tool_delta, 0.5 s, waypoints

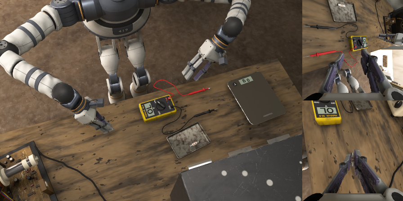R -157 1030 404, 54 82 -20, 2 -24 -97, 9. L 173 951 591, -53 74 -41, -77 -62 -13, 47. Camera 1085, 1 89 45, 100 -1 0

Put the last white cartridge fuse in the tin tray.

R640527547497505503491 L500499500
